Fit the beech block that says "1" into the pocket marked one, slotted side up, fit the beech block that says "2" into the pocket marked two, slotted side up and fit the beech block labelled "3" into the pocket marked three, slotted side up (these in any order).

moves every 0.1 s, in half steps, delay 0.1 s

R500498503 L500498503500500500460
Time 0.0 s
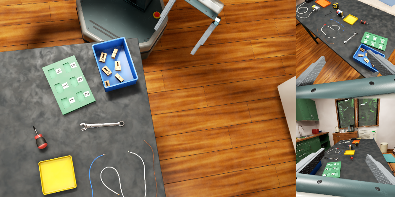C574 R397751399542507410411524461128e389806517 L548736364460573445416494553128e653709427

L488510505502496499460
L473528505506488498460
L454552508512482495460
L440568508516476494460e402604344
R498500501 L432578507520472493488e380598339
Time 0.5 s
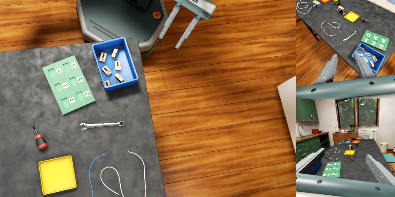C574 R397750400542507410411524461128e389806517 L543742365464576446412493548040e648714418

L423584509520468493500
L415590516520466490500
L411594520520464490500e337560372
L408598520520464490500e345534394
R500498503 L410598518520464490500e355508414
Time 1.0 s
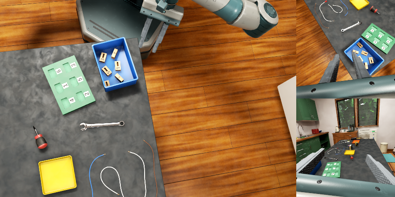C574 R397751399542507410411524461128e389806517 L525763367483586453403492522038e614734384

L412600519520466490500e366496429
L421602519520466490500e380488443
L434604516522466491500e401484457
L457590514520470493500e430482471
L477570510516476494500e457484482
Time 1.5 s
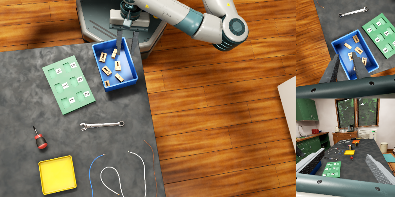C574 R396751399542507410411524461128e389806517 L510782370498593463400498499038e593733373

L492540507
hold
L500504503501498502500
hold
hold
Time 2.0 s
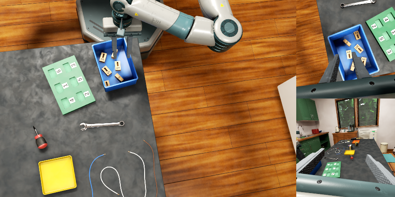C574 R397751400542507410411524461128e389806517 L508789371503595468400500491038e588731371

hold
hold
hold
L501496504
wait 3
L501502502500500500493
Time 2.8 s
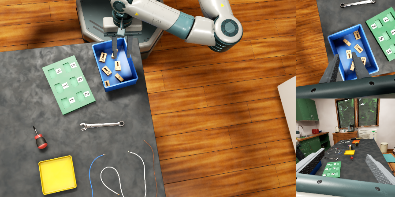C574 R397751400542507410411524461128e389806517 L508789371503595468400500491038e588731371

L499522498
L495548497
L491578492
L488598492500498500500
L489592491
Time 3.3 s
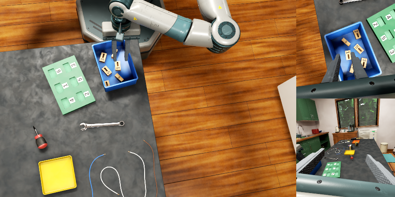C574 R397751400542507410411524461128e389806517 L507798370503595469400500491031e587735371

L493576495
L496556498
L498542501
L498526501
hold
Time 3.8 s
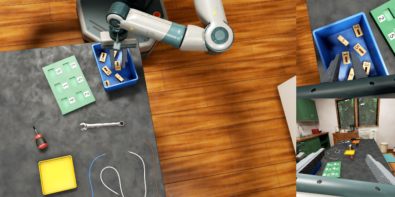C574 R397751400542507410411524461128e389806517 L505812369503595469401500490031e586743372

hold
hold
hold
L501498502500500500484
hold
hold
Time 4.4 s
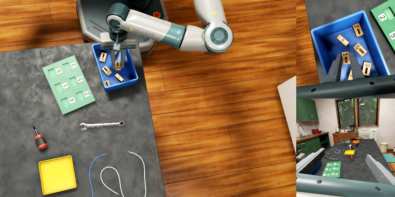C574 R397751400542507410411524461128e389806517 L505813369503595469401500490021e586744373

hold
L500484503
L500458503500500500492
L498426501
L497396500
L481388493499498498500e474440483
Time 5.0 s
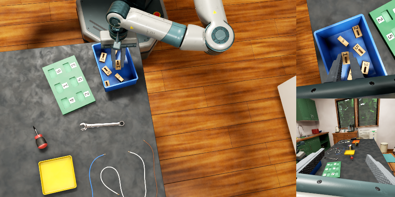C574 R397751399542507410411524461128e389806517 L505806369503595469401500490021e586739372

L453398480499492498500e438444478
L421428465499488498500e405456474
L397464455500484500500e390456475
L386492449500482500500e381472480
L380504446498482501500e376484486
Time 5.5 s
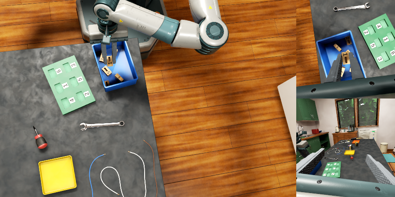C574 R397751400542507410411524461128e389806517 L494790364506595469401501484021e574731368

L380510446498482501500
L380512446498482501500
L380514446497482503500
L380516446497482503500
L388528449497482503500
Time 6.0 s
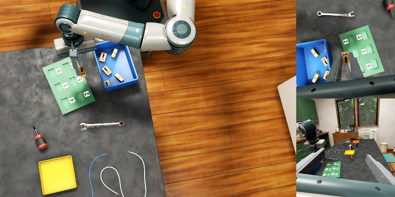C574 R396751400542507410411524461128e389806517 L467793352510595471405501470021e542730368

L400546453498482501500
L423560464497482503500
L453568477497484503500
L478562487
L493550495498494501500
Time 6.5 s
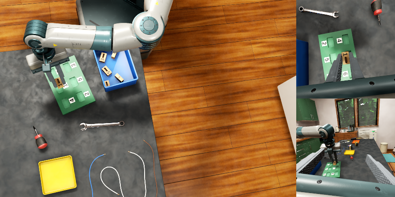C574 R396751400542507410411524461128e389806517 L450801344514595472409501458021e526734372

L502532499
L501516502
hold
hold
hold
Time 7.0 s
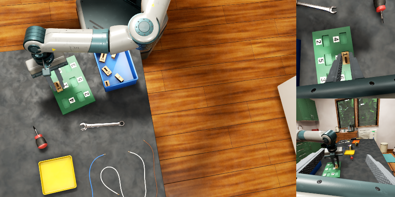C574 R396751400542507410411524461128e389806517 L448808344514595471410500456021e524738373

hold
hold
hold
L506498500
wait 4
L501504502
L500510500
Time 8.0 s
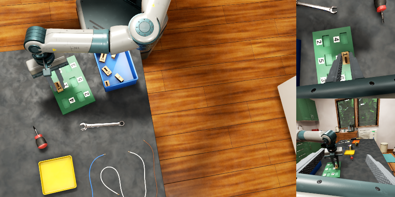C574 R396751400542507410411524461128e389806517 L449808344514595472410500456021e524738373

L500514500
L502516499
L503514500
L503514500
hold
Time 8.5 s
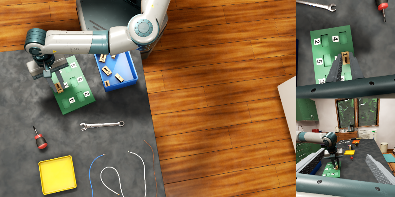C574 R396751400542507410411524461128e389806517 L449812343514595472410500456021e524740373

hold
hold
L503500503498500501510
hold
hold
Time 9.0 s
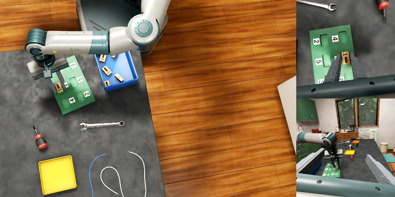C574 R396751400542507410411524461128e389806517 L449813344514595471410500456031e524741373

hold
L501494502
L501474502500502500500
L504450502500506500500e505466493
L514420509500518500500
L527404522500532500500
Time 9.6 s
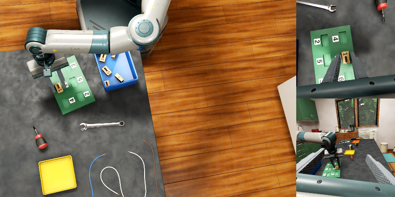C574 R396751400542507410411524461128e389806517 L449808344513595471409499458031e526736372

L550414541500540500500
L573434561502544499500
L591464577502544499500
L601484584502542499500
L605496589502540499500
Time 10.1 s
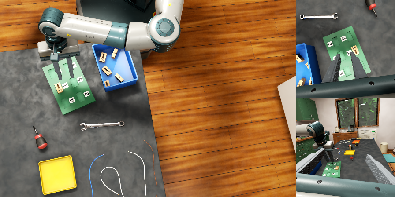C574 R396751400542507410411524460128e389806517 L459794352505595468402499482031e540730368

L608500592502540499500
L608502592502540499500
L606502590502538499500
L591502580502532499500
L572500564503526497500
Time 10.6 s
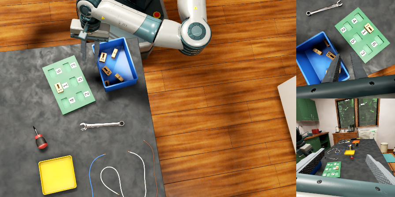C574 R397751400542507410411524460128e389806517 L483794371495594467401499514031e569731367

L544500541e539494505
L523500520502508499500
hold
L503500503
hold
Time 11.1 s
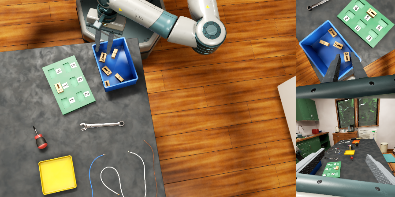C574 R396751400542507410411524461128e389806517 L490794377492594468403500523031e574730368

hold
hold
hold
L498498501
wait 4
L501500504508500501497
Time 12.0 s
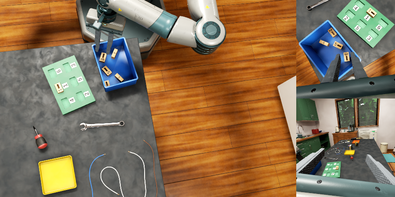C574 R396751400542507410411524461128e389806517 L490794377492595468403500523031e574730368

L502500506515500502500
L502500509527502503500
L504504510534502505500
L502524509532502506500
L502548506525502504500
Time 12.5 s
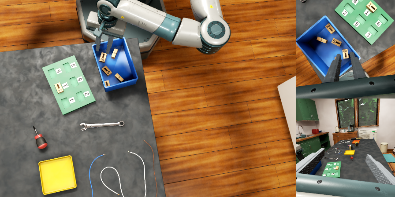C574 R397751400542507410411524461128e389806517 L490795379491598483403495523028e577730369

L502572506515502502500
L501582504507500502500
L503574503
L503556503
L504536502499500496500
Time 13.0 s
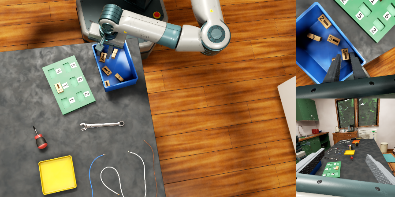C574 R397751399542507410411524461128e389806517 L490810379489599492403491523028e581739370

L506522500498500491500
L506512500497500487500
L506504500495500486500
hold
hold
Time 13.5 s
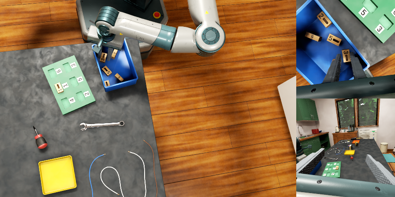C574 R396751399542507410411524461128e389806517 L491814379496599490403499523028e578740370

hold
hold
L501498502500500500488
hold
hold
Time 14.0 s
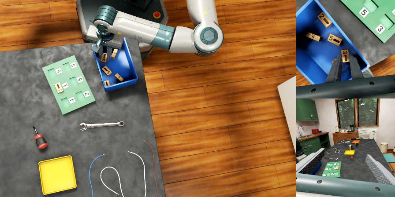C574 R397751400542507410411524461128e389806517 L491813379498599490403500523021e576740370

hold
L501486502500500500492
L501460502
L498426501
L496396501e492438491
L489386496497496500500e481436490
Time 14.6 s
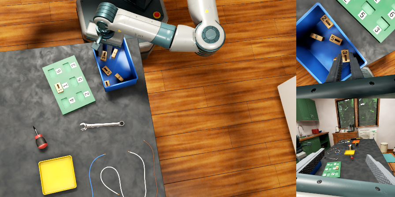C574 R397751399542507410411524461128e389806517 L491804379497599490403500523021e576735369

L475398490492488499500e461440489
L463422485486480499500
L452450479480470499500
L443472475476466500500
L437488470473462503500
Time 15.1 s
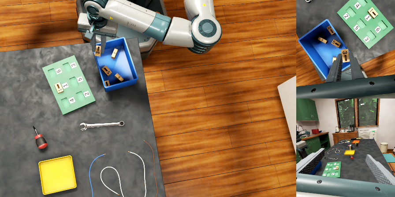C574 R397751400542507410411524461128e389805517 L485789376499598482401501511021e569726367

L427500468477462501500
L417510469486462502500
L410520470498462504500
L404532473510462505500
L412548476518462508500
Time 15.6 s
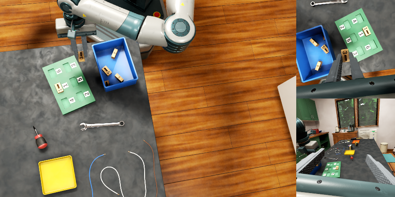C574 R396751400542507410411524461128e389805517 L466792369506596474402501480021e545728367

L426564483522462510500
L447572491522466510500
L469572495518470508500
L484560500514480507500
L496546501507488505500
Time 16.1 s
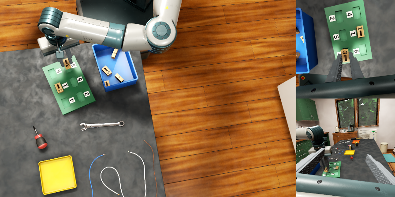C574 R396751400542507410411524461128e389805517 L455804367506599488409501459021e536736369

L500530503
hold
hold
hold
hold
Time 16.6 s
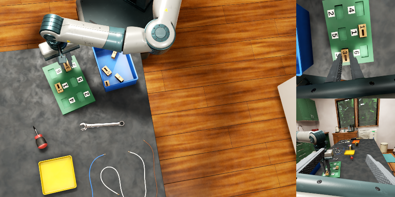C574 R396751400542507410411524461128e389805517 L455809367505599491410500456021e536740370

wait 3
L503498500
hold
hold
L503504500
L501508502
L501514502
L501514502
L501514502
L501512502
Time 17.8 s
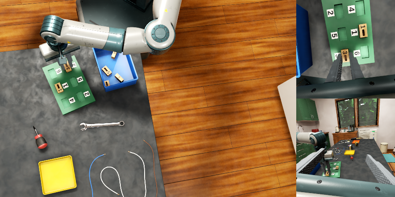C574 R396751400542507410411524461128e389805517 L455811367505599491410500456021e537741370

L501508502
hold
hold
hold
hold
L501500502500500500519
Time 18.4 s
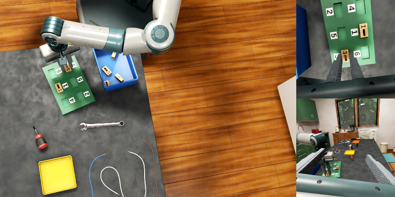C574 R396751400542507410411524461128e389805517 L455813367505599491410500456021e536742370

hold
hold
hold
L504486502
L503464500498502501500
L510436496494504500500e503458492
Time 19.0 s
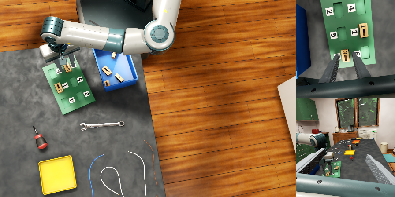C574 R396751400542507410411524461128e389805517 L455812367505599491410500456040e537742370

L523410487489506496500
L548404476485510495500
L578420461482510492500
L601446451482512492500
L618472444484510490500
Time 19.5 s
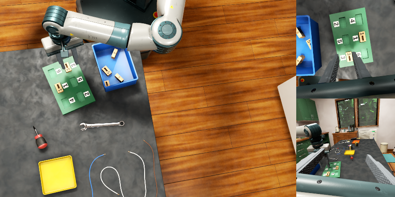C574 R396751400542507410411524461128e389806517 L461798363506598483408499461040e542732368

L621486441485510492500
L624496441485510492500
L613496446486508493500
L595498456488506495500
L566498472492504497500
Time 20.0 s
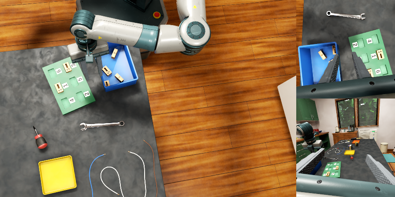C574 R396751400542507410411524461128e389806517 L485794351509595471405499468040e563729367

L536498484
L514498495
R500498503
hold
hold
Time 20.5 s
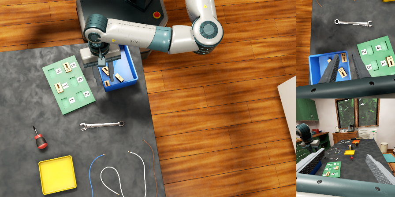C574 R396751400542507410411524461128e389806517 L493794347510594467405500469040e571729367

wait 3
L498498501
hold
hold
R501498502
hold
hold
L497516503e489504499
L492536499e486514499
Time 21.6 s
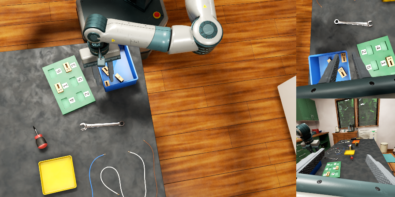C574 R396751400542507410411524461128e389806517 L493794347510594467405500469040e571729367

L487560498
L485574498
L485570498
L489556499499500498500
L494540500
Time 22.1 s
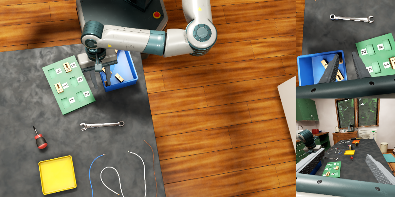C574 R396751399542507410411524461128e389806517 L490807346511594468405500469040e567735368

L498530501
L504518505
L507508508
L516504512
L523504514
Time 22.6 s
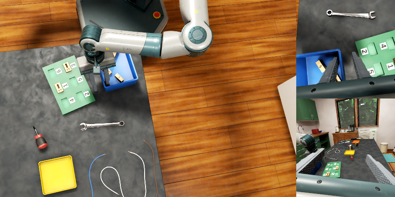C574 R396751400542507410411524461128e389806517 L489811346511594467405500469040e567737368

L530504516
L532504515
L526504512
L517500507
L508482503
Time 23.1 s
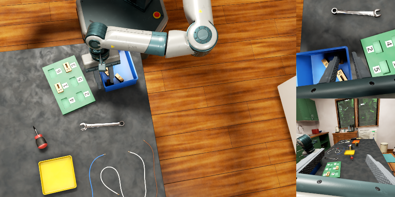C574 R396751400542507410411524461128e389806517 L494811348511594467405500469039e571737368

L504458502
L500424500
L501402502
L510404505e510446496
L518420508
